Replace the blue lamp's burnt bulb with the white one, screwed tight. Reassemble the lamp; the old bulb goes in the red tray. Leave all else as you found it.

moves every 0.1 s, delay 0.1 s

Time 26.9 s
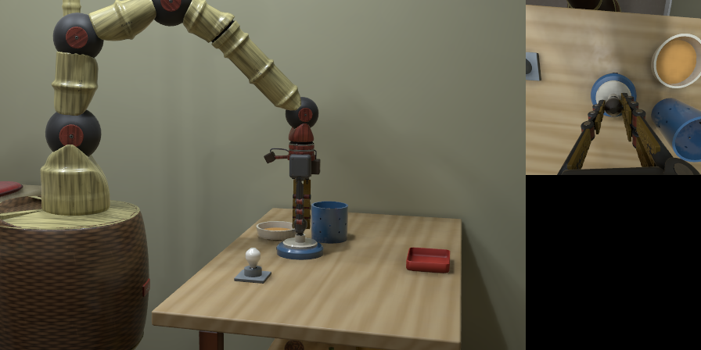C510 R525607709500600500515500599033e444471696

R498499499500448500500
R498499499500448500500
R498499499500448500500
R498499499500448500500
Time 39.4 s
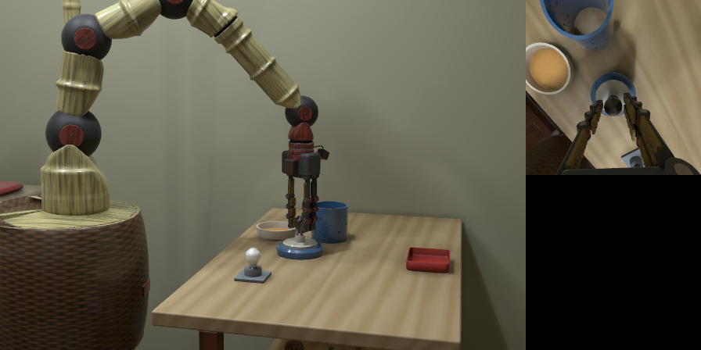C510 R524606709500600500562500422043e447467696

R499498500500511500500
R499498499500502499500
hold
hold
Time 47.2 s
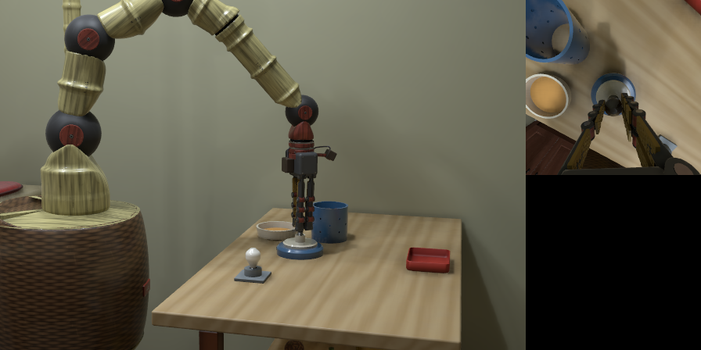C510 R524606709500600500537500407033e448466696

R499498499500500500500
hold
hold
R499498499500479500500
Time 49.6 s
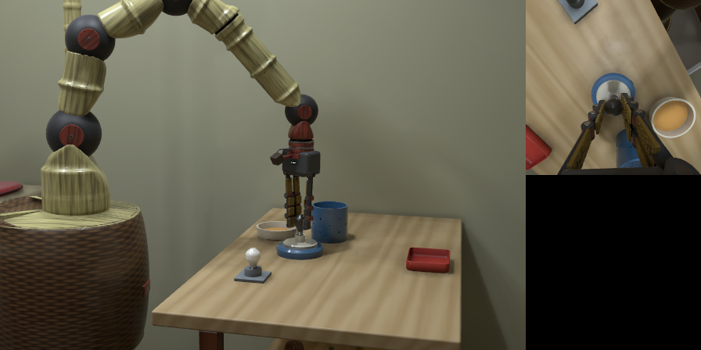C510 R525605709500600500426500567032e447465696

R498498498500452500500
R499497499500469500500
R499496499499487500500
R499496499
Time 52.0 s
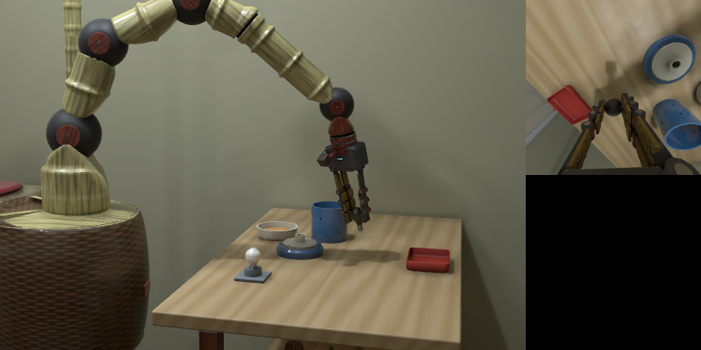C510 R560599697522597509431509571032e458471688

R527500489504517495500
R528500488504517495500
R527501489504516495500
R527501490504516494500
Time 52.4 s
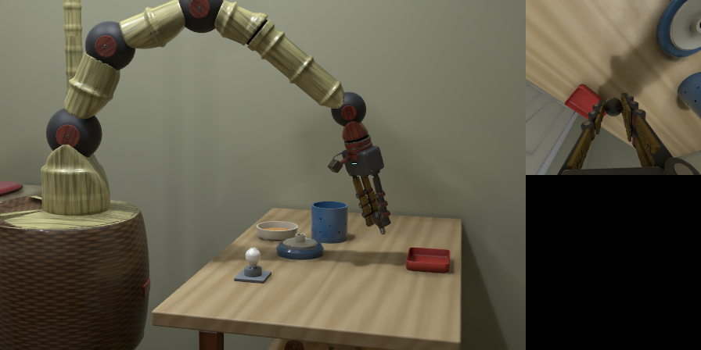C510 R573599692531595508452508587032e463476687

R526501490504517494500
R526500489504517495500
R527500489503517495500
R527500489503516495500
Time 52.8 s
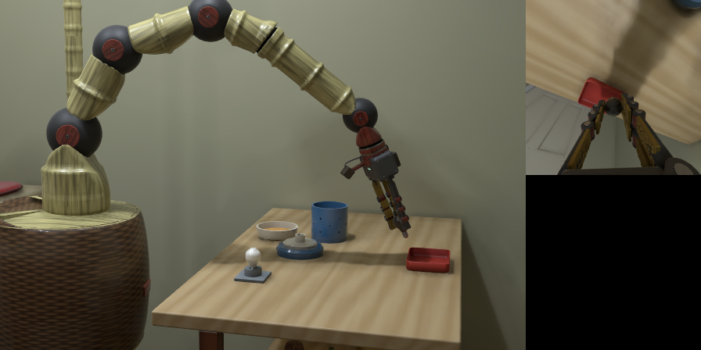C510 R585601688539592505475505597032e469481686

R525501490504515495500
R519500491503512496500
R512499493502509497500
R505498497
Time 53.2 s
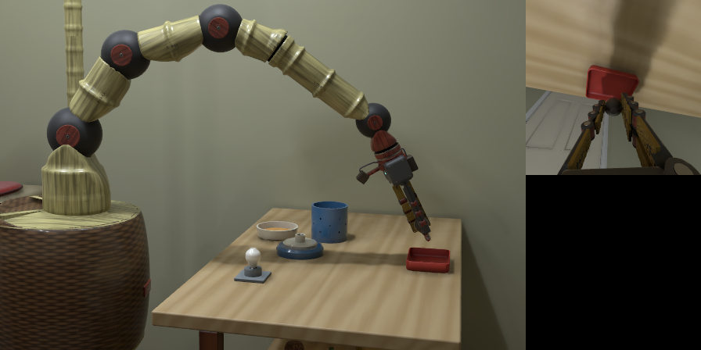C510 R596602685544590501496501600032e474486685

R500498499
hold
hold
R502504499
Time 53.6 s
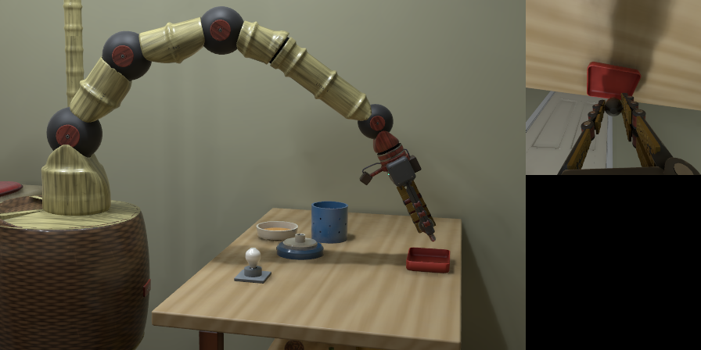C510 R598602684546589500501500600032e475487685

R506509498
R510517498
R511522498
R506524499
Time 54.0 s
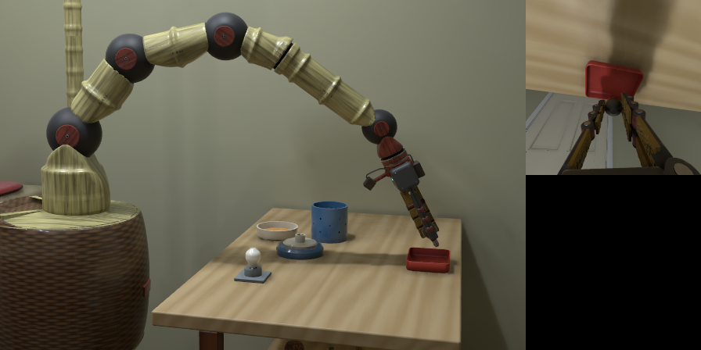C510 R601606683545589500501500600032e478492685

R499520499
R492512500
R488506500
R488506500
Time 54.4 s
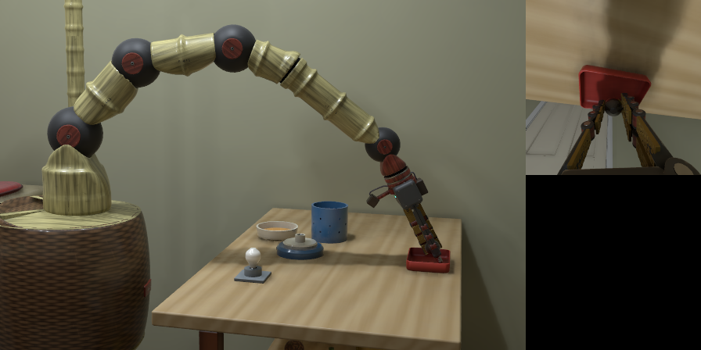C510 R602615683546589500501500600033e480497685

R490507499
hold
R498501499
hold
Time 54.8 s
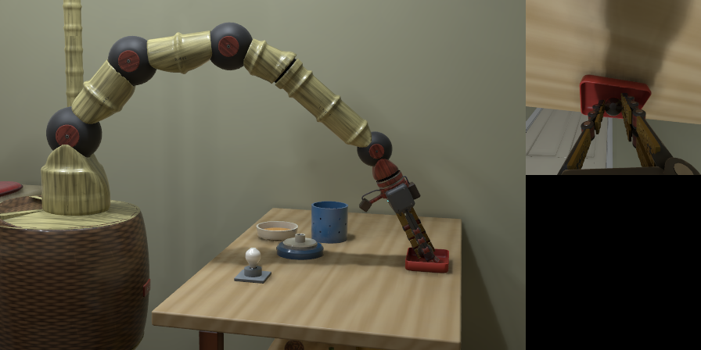C510 R598618683546589500501500600032e479496685

hold
hold
R498499499500501500514
hold
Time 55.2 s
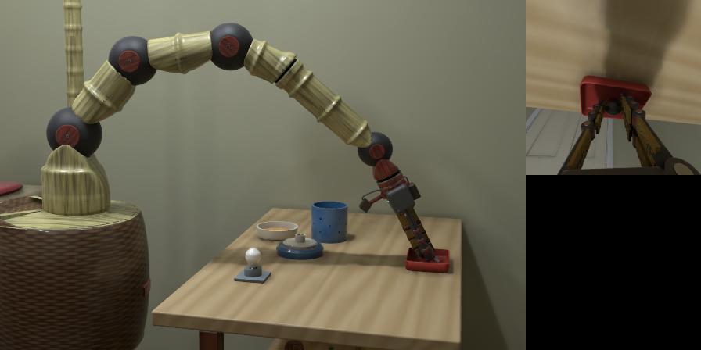C510 R599618683546589500501500600032e480496685

R499498499500500500500
R499498499
hold
hold
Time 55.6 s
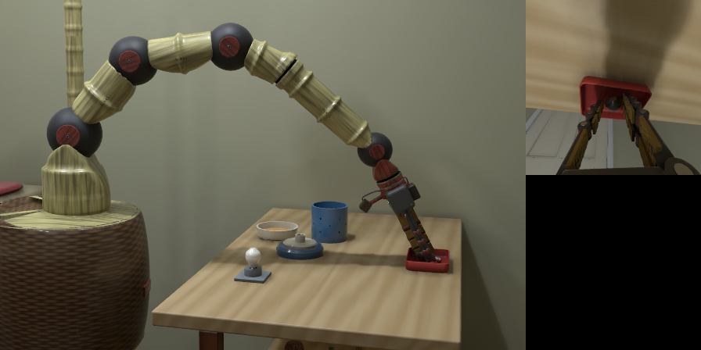C510 R598618683546589499502500600041e480496685

hold
hold
hold
R498492500
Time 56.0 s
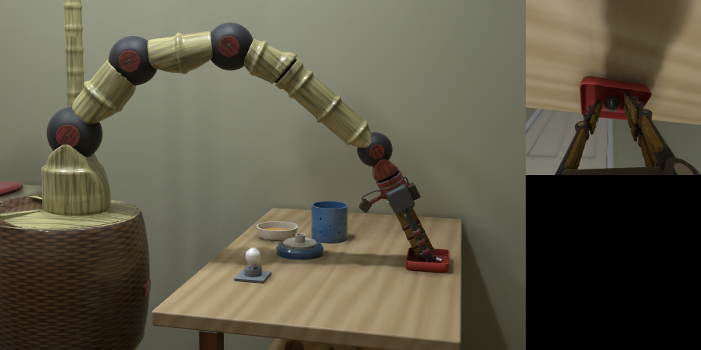C510 R598618683546589499502500600047e479496685

R496485499
R493472499
R487464498500499501509
R474464495500497502500
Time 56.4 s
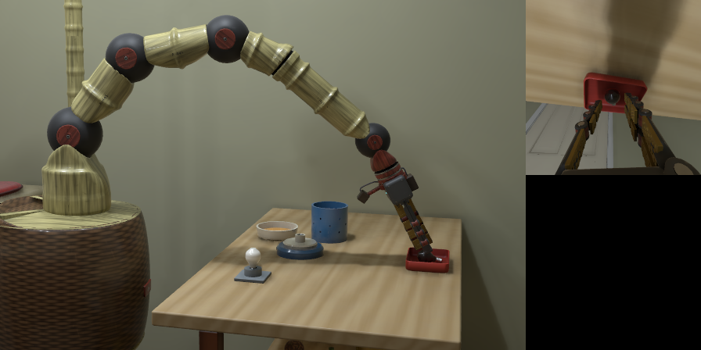C510 R597611683546589499501500600047e477492685

R461473491499495505500
R452485488498494507500
R449493487498493507500
R447498486499492508500
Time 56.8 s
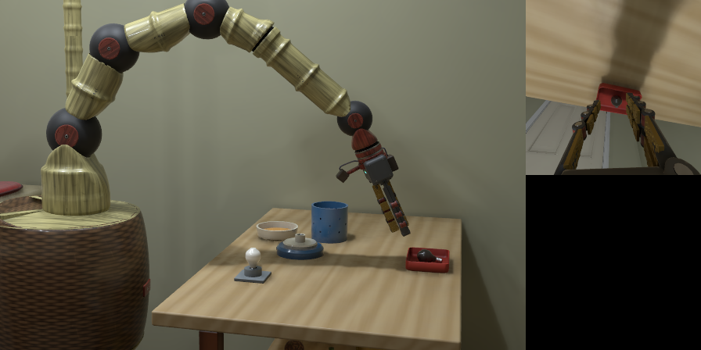C510 R580601680540592501494502600056e466479684

R447498486499492508500
R447498486498492508500
R446498486498492509500
R447497486498492509500
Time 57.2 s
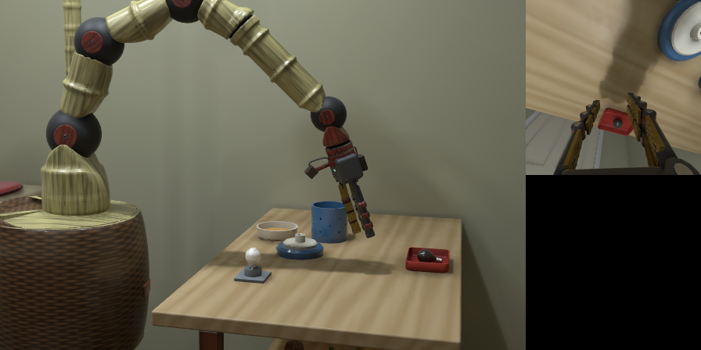C510 R557601674531595502482503598056e455470680

R447497486498492508500
R447498486498492508500
R446498486498492508500
R446498486498492509500
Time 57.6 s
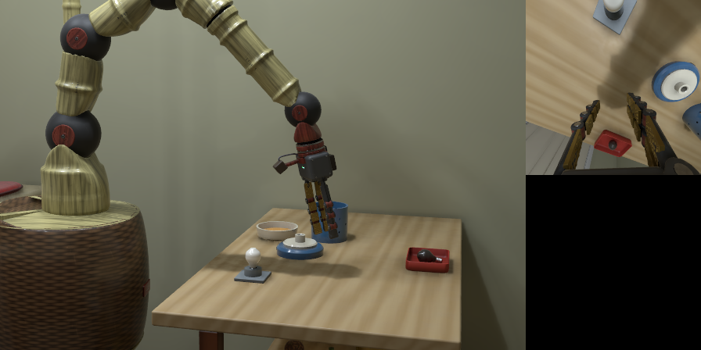C510 R535600668520598503470504595056e445463678

R447497486498492509500
R447497486498493508500
R448498487498493508500
R452498488499493508500
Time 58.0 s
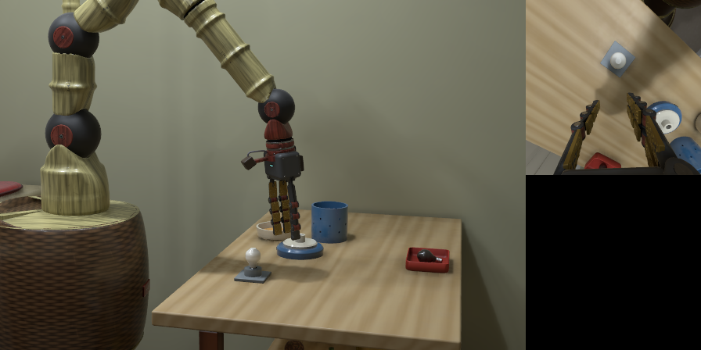C510 R512599662509600502459502591056e434457677

R459498489499494507500
R470498491499495505500
R480498495499497504500
R490499497
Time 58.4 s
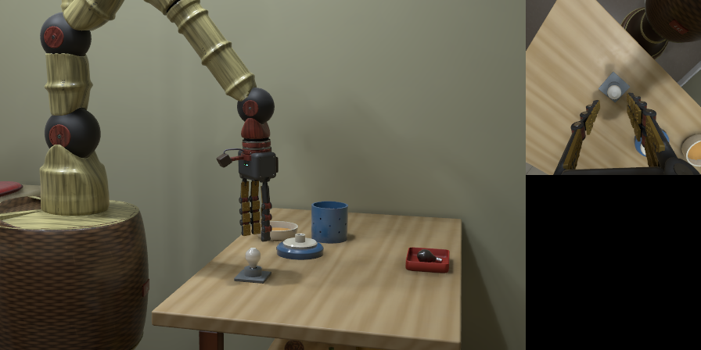C510 R497599658502600501451500587056e426454676

hold
hold
R499498500
hold
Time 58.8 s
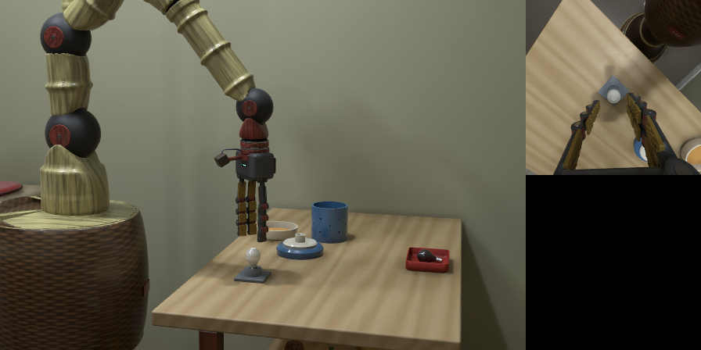C510 R496599657500600500451500587056e426454676

hold
hold
R499499501
hold
R498498500
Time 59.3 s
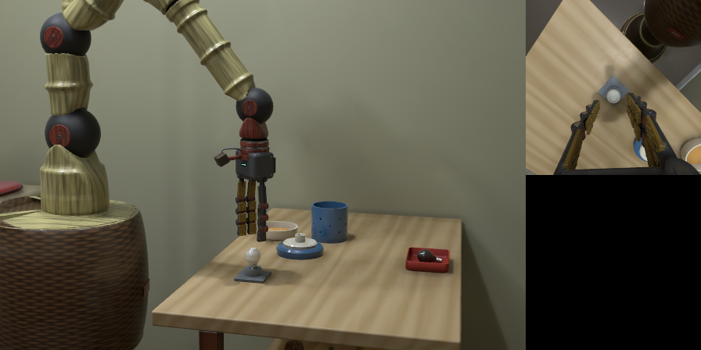C510 R496599657500600500451500587056e426454676

hold
hold
R499503500500500500490
R499508499
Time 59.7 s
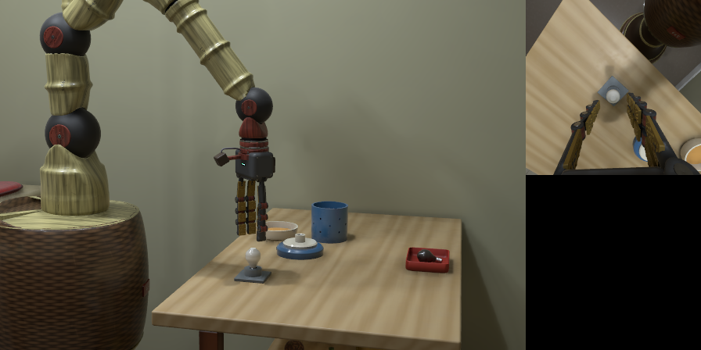C510 R495599657500600500451500587056e426454676

R498515499
R498520499
R498522500
R499521500
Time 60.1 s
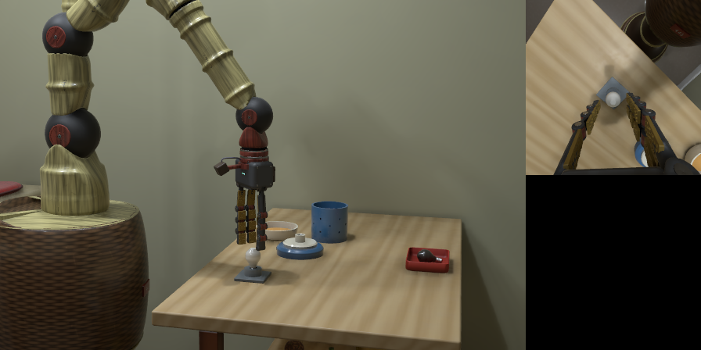C510 R495605657499600500451499587051e430456675

R499515500
R499509499500500499484
R499503499
R499501500
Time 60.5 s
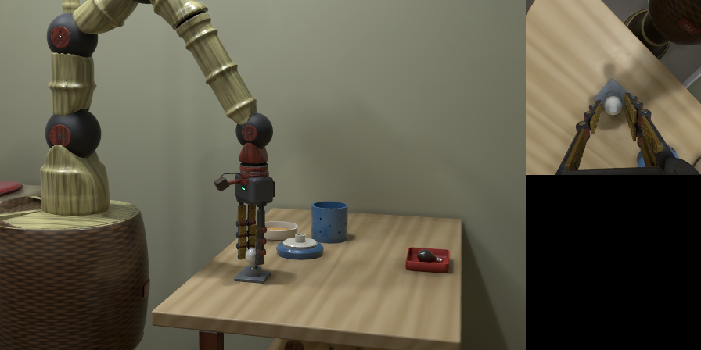C510 R495613657500600500451499587042e434460674

hold
hold
hold
R499499500500500500496
R499496500
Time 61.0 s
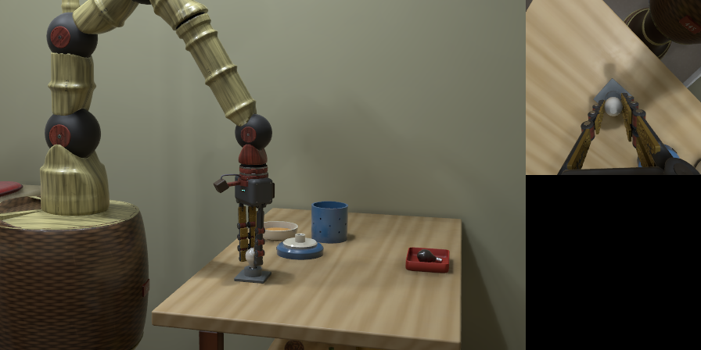C510 R495613657500600500451500587033e435460674

R499491500
R499482500500499500500
R500471502500498500500
R504467509500495500500
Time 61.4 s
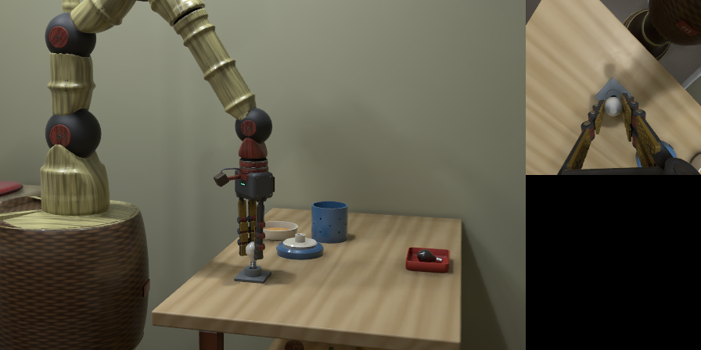C510 R495608657500600500450500587033e432458674

R510470520500490500500
R516480528500486500500
R518491532500483501500
R519498532501482500500
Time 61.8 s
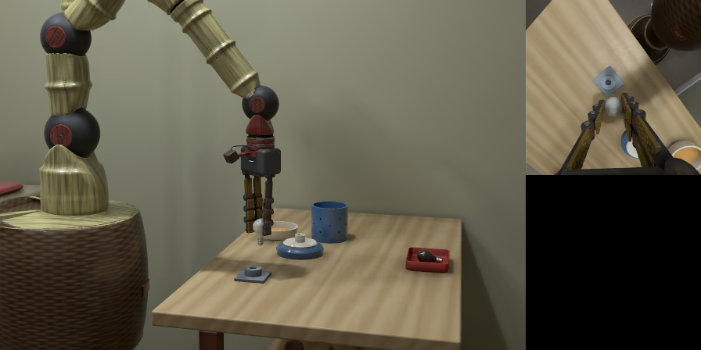C510 R499598665500600499439501579033e427454679

R518499532501483500500
R517499532501483500500
R517499532501483499500
R517499532501483499500
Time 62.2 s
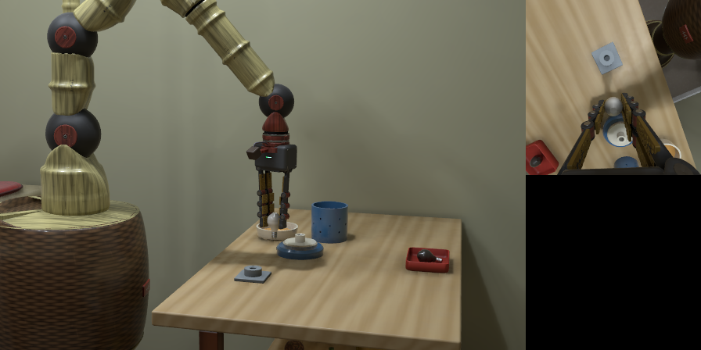C510 R508598679499600499421500561033e433455684

R517498531501483499500
R518499531501483500500
R518499531501483500500
R518499531501483499500
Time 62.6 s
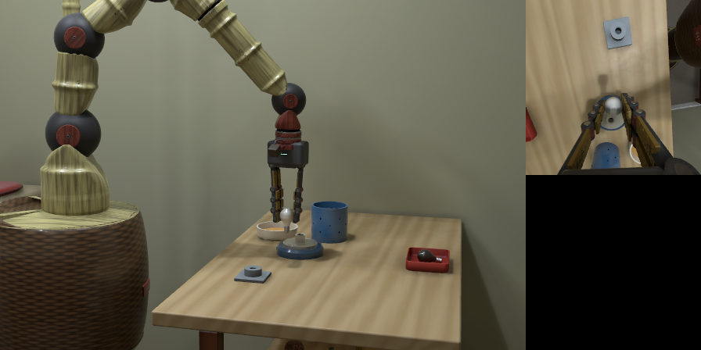C510 R517598695499600499407499536033e438458689

R516499530501484499500
R513498524501486499500
R509498516501490500500
R505498508501495500500
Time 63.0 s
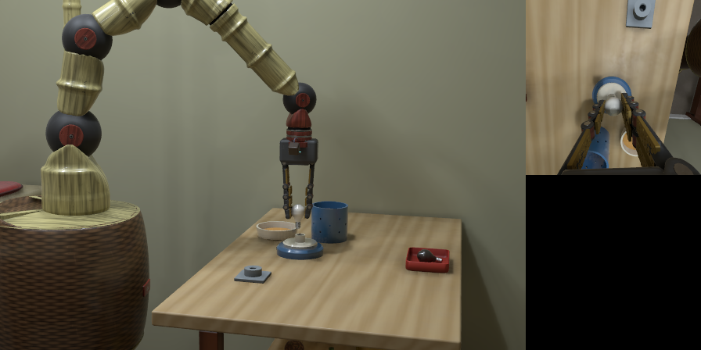C510 R524598707500600500401500514033e443461695

hold
R499498500500500499500
hold
hold
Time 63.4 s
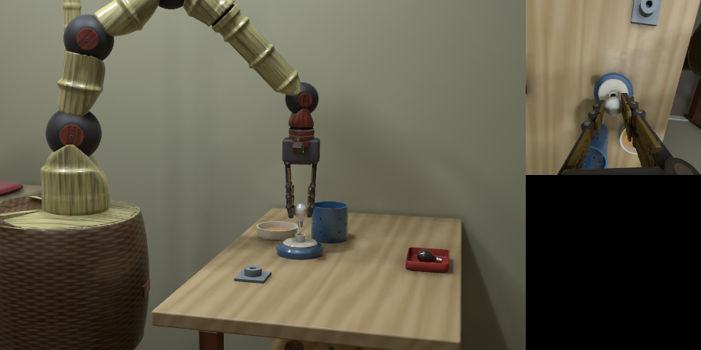C510 R524598709500600500401500511033e444461696

R499502499
R499507499
R499509499
R499507500
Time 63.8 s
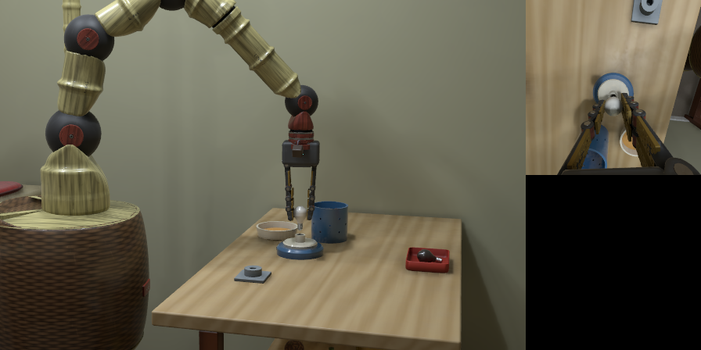C510 R524600709500600500401500511033e445462696

R499507500
R499507499
R499507499
R499505499
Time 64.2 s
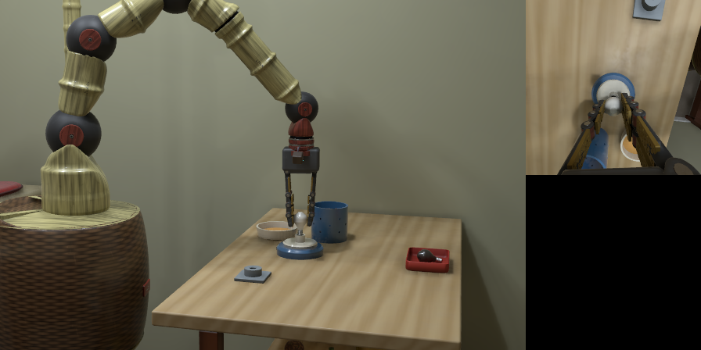C510 R525604709500600500401500511033e447464697

R498502499
hold
hold
R499501499500521500500
